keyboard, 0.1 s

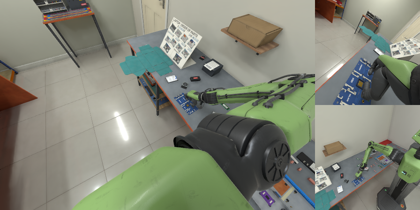R 226 659 418, -2 100 3, -52 -4 85, 12, tips 17 27 105, 18 66 106, 6 43 68, -10 41 61. Base. Camera 689, 0 86 52, 100 0 0

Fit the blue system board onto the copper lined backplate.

> f12 w1 x2 thumb 1 2 1 index 0 -2 0 middle 0 0 1
